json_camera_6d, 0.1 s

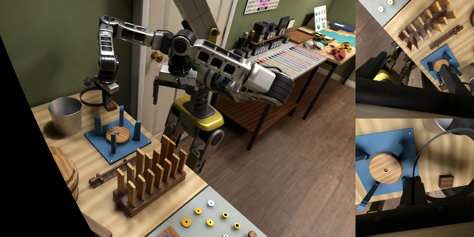R -328 -75 1132, -22 71 67, -73 -57 37, 3. L -14 -49 816, -14 77 63, -98 -19 1, 110. Base. Camera 864, 14 -77 -62
{"right": {"position": [-0.328, -0.075, 1.132], "rotation": [-0.643, 0.407, -0.649, -0.733, -0.573, 0.366], "gripper": 0.003}, "left": {"position": [-0.014, -0.049, 0.816], "rotation": [-0.122, 0.614, -0.780, -0.983, -0.186, 0.008], "gripper": 0.110}, "base": [0.000, 0.000, 0.000]}

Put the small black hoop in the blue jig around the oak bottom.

{"right": {"position": [-0.288, -0.050, 1.108], "rotation": [-0.623, 0.420, -0.660, -0.750, -0.562, 0.349], "gripper": 0.000}, "left": {"position": [-0.013, -0.049, 0.816], "rotation": [-0.122, 0.614, -0.780, -0.982, -0.187, 0.007], "gripper": 0.110}, "base": [0.000, 0.000, 0.000]}
